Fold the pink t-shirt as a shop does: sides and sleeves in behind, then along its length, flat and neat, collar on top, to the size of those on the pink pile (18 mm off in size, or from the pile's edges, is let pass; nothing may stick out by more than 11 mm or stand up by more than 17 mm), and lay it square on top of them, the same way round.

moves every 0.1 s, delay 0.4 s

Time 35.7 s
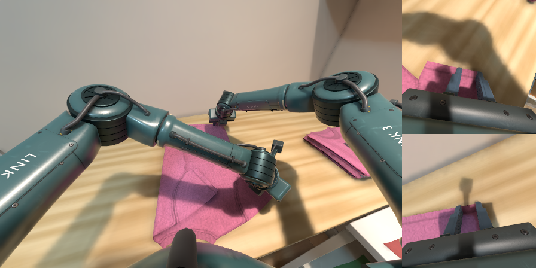C538 R521602400494582558600500509025e570530316 L555603317547581535560501420026e460532304

R497505499
R497504500499500500496 L498504500499500501495
R497505499
R497505499499500500497 L498503500499500500497
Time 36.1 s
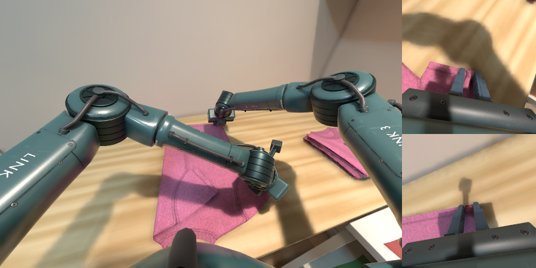C538 R520602400495582558600500509016e569530316 L555603317547581535560501420015e459532304

R497505499 L497504500
R497505500
R497505499 L498504500
R497504499 L498504501
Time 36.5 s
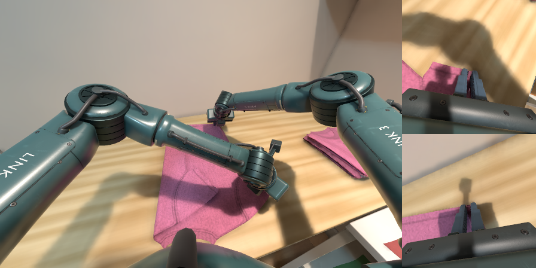C538 R519602400495581558600500509006e568530316 L554603317546581535560501420006e459532304

hold
R498505500
hold
hold
